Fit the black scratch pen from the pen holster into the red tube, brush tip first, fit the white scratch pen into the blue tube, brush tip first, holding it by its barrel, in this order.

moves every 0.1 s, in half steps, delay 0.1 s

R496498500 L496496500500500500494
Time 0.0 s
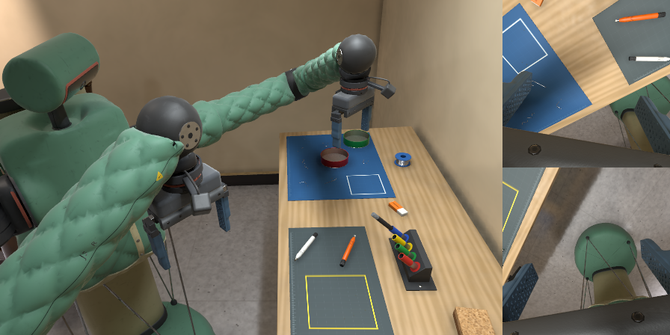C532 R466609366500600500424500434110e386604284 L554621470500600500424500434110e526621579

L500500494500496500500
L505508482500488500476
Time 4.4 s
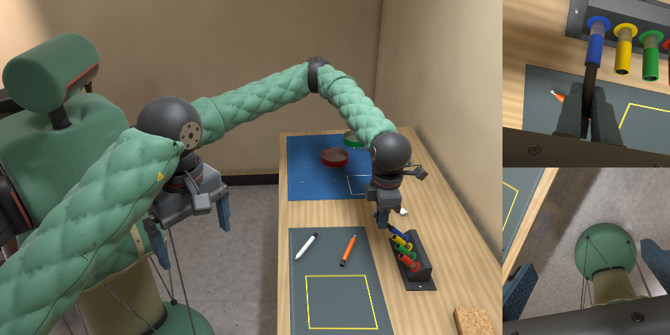C532 R466609366500600500424500434110e386605284 L567666434500600500493500400011e541606558

L488488501
L478478501
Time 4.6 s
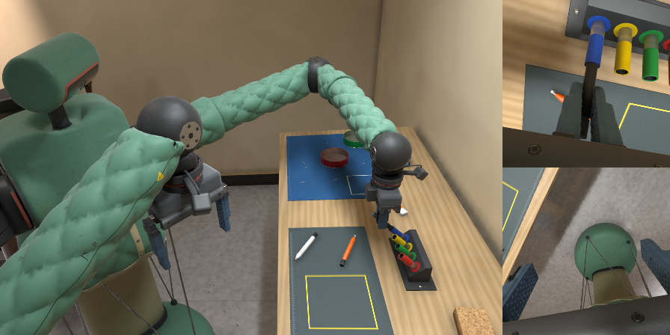C532 R466609366500600500424500434110e386605284 L566666434500600500493500400011e541606558

L468468502
L462462502
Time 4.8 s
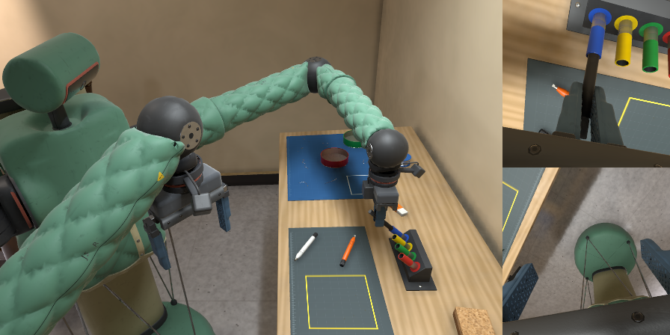C532 R466609366500600500424500434110e386605284 L563663434500600500493500400011e541606559

L456454503
L452452495
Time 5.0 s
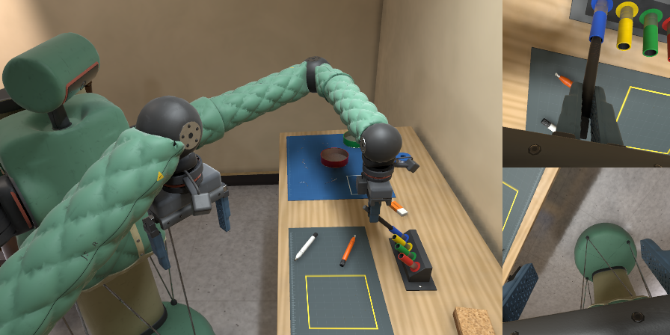C532 R466609366500600500424500434110e386605284 L559658435500600500493500400011e540606560

L460460466e518464463
L472474432e534440426
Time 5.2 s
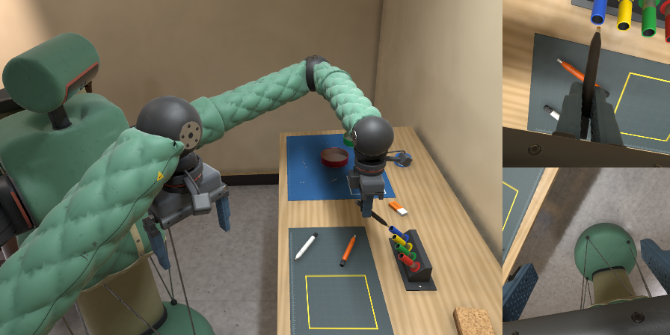C532 R466609366500600500424500435110e386605284 L555655433500600500493500400011e540605560

L483488411e538428408
R496498498 L489496411e534434406
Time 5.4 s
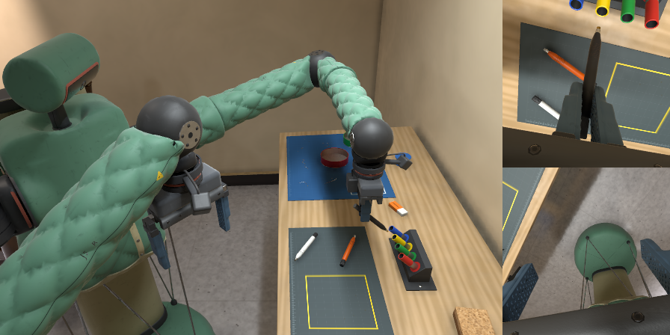C532 R466609366500600500424500434110e386605284 L553653425500600500493500400011e543599553

L502506430
L511512451e518464435
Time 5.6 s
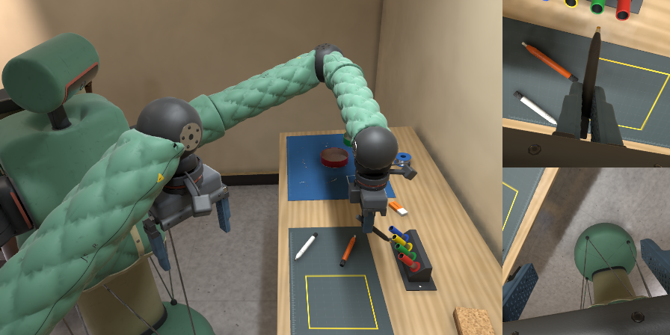C532 R466609366500600500424500434110e386605284 L553654414500600501493501400011e548590540

R498496504 L515516477e508470461
L512512493e503476476
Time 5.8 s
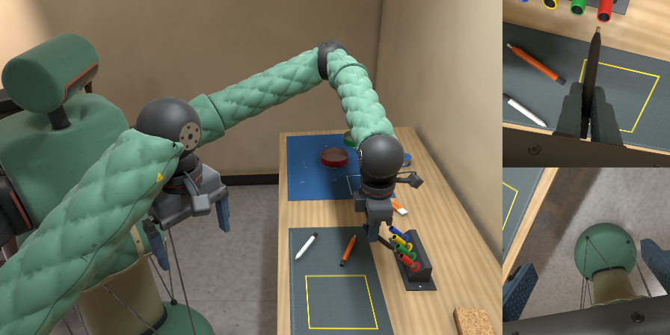C532 R466609366500600500424500434110e386604284 L554655411500600501493501400011e548588538

L508504500e503490486
Le505498486
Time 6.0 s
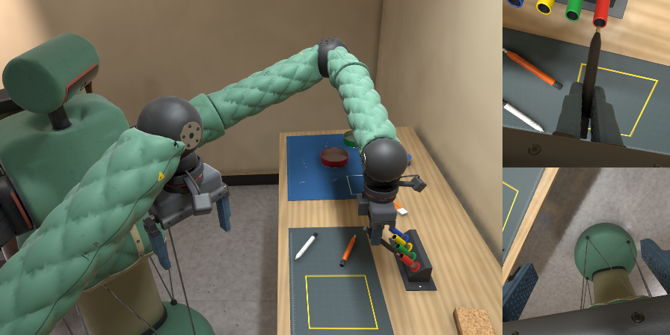C532 R466609366500600500424500435110e387604284 L556657411500600500493500400011e548586536

hold
R496498500 L496496500
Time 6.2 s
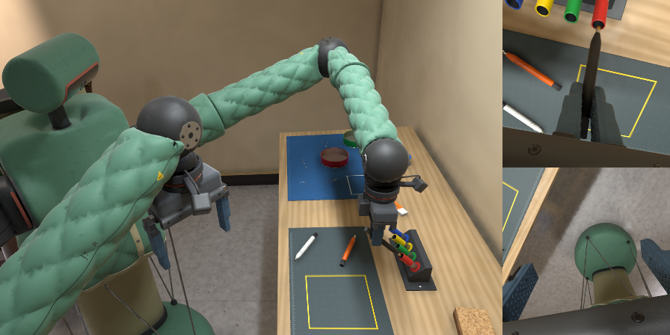C532 R466609366500600500424500435110e386604284 L556657411500600500493500400011e548586536

hold
L500498502500498498500
L504502502
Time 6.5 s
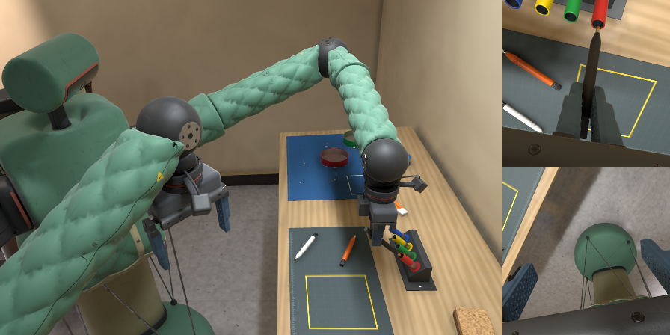C532 R466609366500600500424500434110e386604284 L556657411500600500493500400011e548586536

L506504500
L506506500
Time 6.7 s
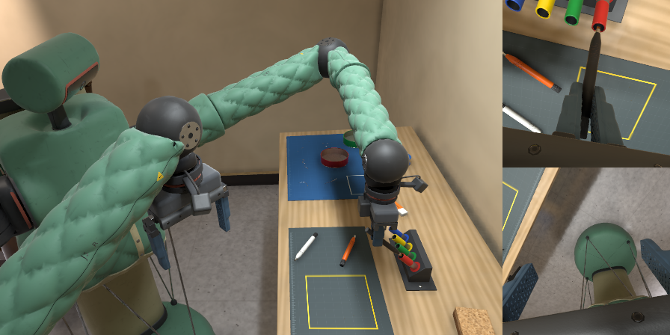C532 R466609366500600500424500434110e386604284 L557658411501600500494500400011e548586536

L504504500
L504504500
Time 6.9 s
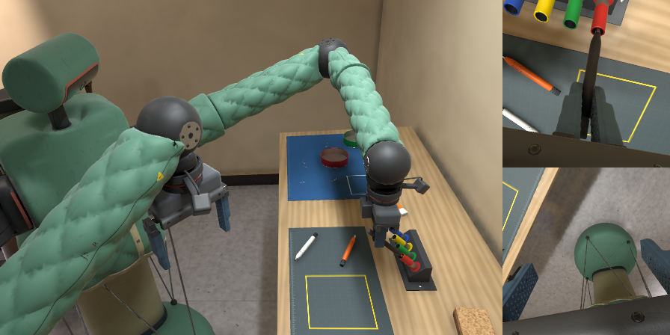C532 R466609366500600500424500434110e386604284 L558659411501600500494500400011e548586536

L504504500
L504504500
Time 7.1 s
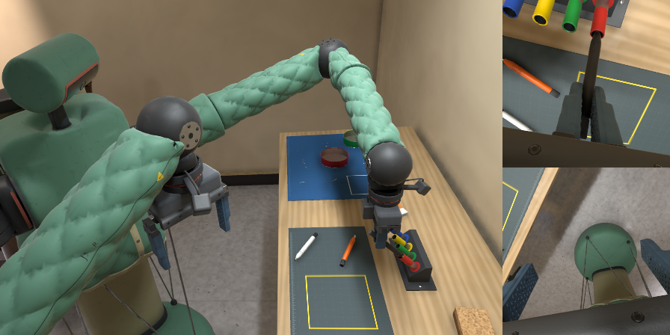C532 R466609366500600500424500434110e386604284 L559660411501600500494500400011e548586536

L504504500
L506504500
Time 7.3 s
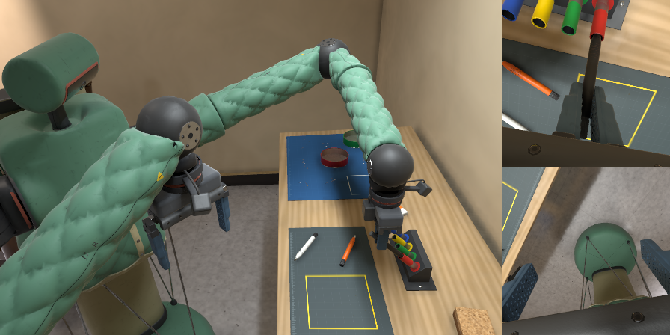C532 R466609366500600500424500434110e386604284 L559660411501600500494500400011e549586535

L506504500
L506504500
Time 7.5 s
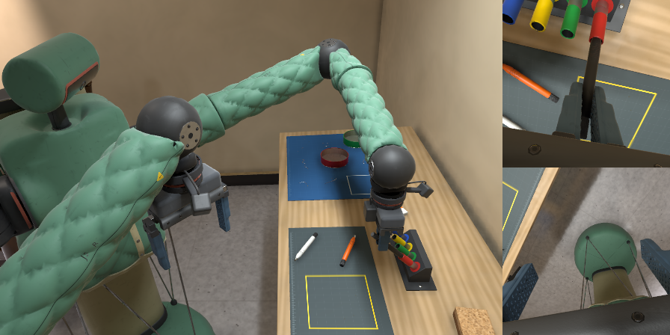C532 R466609366500600500424500434110e386604284 L560661410501600500494500400011e549587535

L506504500
L506504500
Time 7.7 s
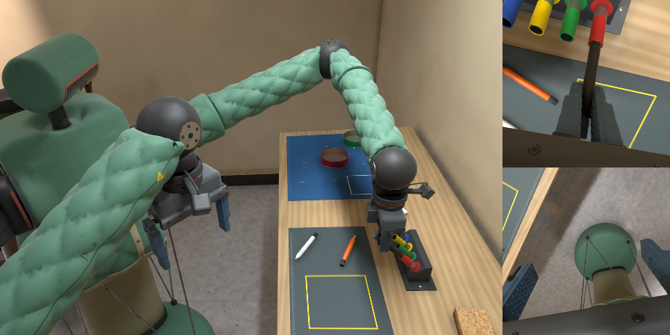C532 R466609366500600500424500434110e386604284 L561662410501600500494500400011e549587535

L504504500
L504502502500500498500
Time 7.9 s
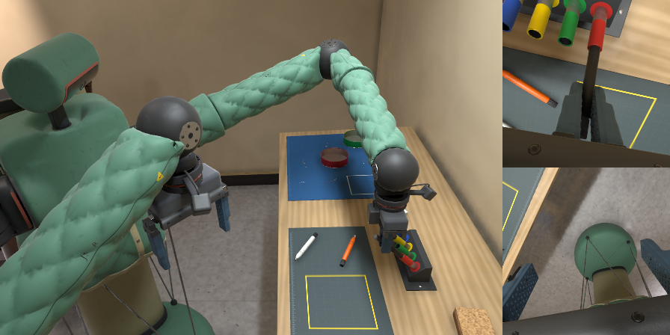C532 R466609366500600500424500434110e386604284 L562663410500600500494500400011e549587535

L504502502
L506504500
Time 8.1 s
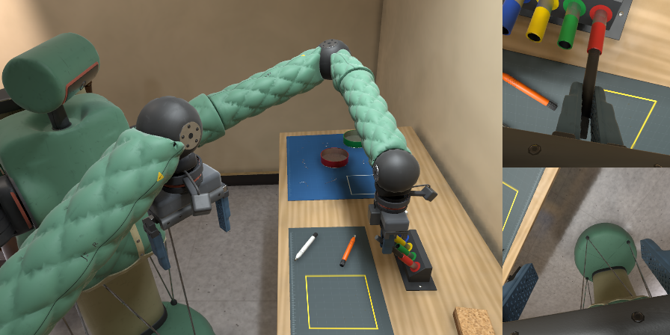C532 R466609366500600500424500434110e386604284 L563663410501600500494500400011e549587535

L506504500
L506504500
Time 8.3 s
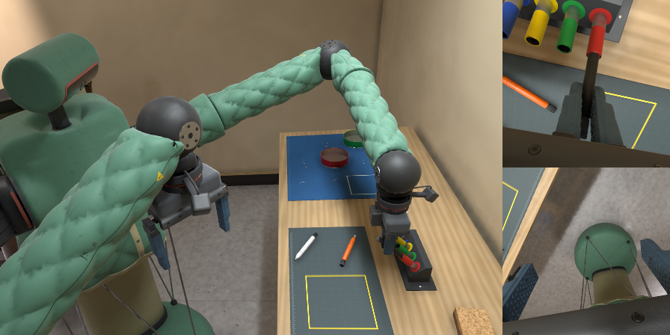C532 R466609366500600500424500434110e386604284 L563664410501600500494500400011e549587534

L506504500
L504504500
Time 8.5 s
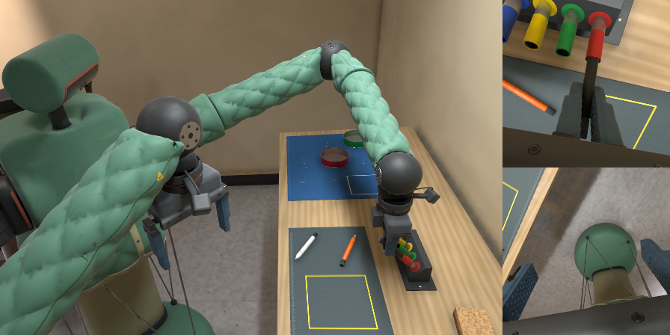C532 R466609366500600500424500434110e386604284 L564665410501600500494500400011e549587534

L504502500
L502500500
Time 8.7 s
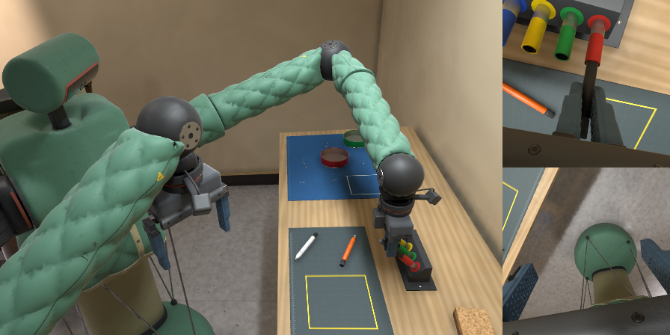C532 R466609366500600500424500434110e386604284 L565666410501600500494500400011e549587534

Le503490484
hold
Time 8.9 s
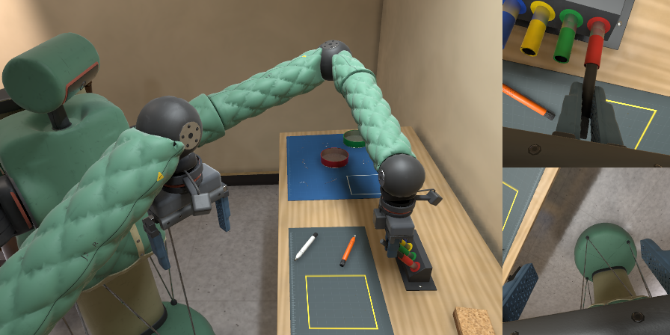C532 R466609366500600500424500434110e386604284 L565666410501600500494500400011e549587534

hold
hold
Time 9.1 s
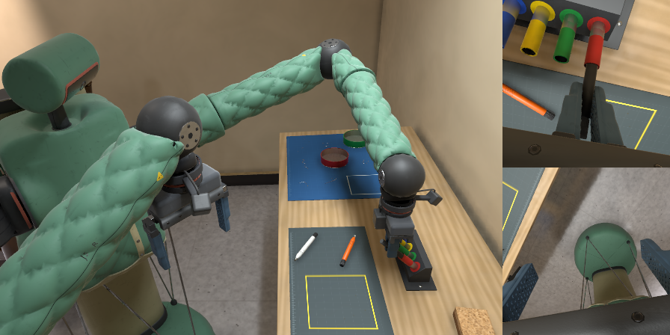C532 R466609366500600500424500434110e386605284 L565666410501600500494500400011e549586533

L498496502500500500516
hold
hold
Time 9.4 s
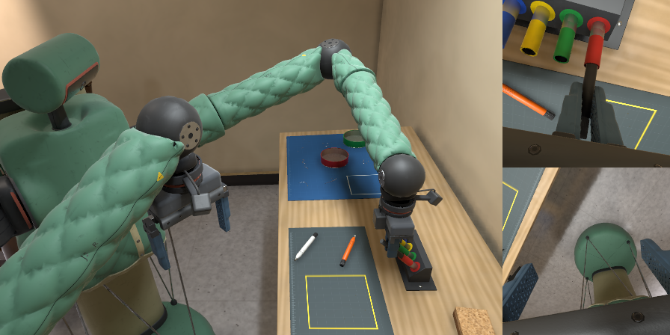C532 R466609366500600500424500434110e386605284 L565666410501600500494500400011e549586533

hold
hold
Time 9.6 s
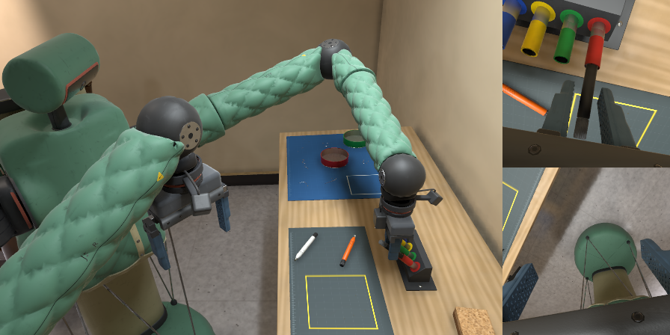C532 R466609366500600500424500434110e386605284 L566666410501600500494500400027e549586534

hold
L496478500
L496458500
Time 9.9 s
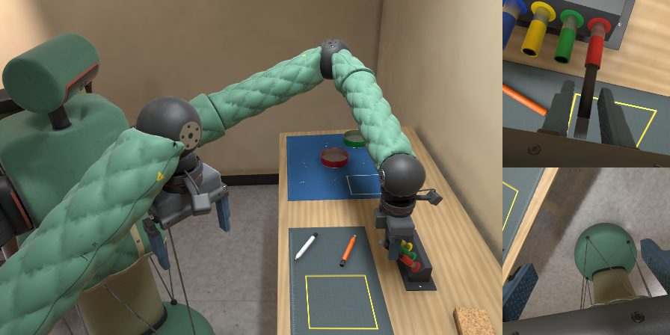C532 R466609366500600500424500434110e386605284 L566666410501600500494500400027e549586534

L496434502500504498500
L492420506500510498503
